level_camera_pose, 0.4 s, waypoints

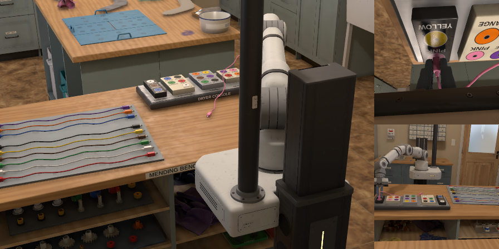R 238 859 2339, -24 82 52, -91 0 -42, 11. Base. Camera 937, -1 44 90, 100 2 0
R560715835476582552409500458011 B500500500

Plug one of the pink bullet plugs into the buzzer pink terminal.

R560714835476582552409500458026
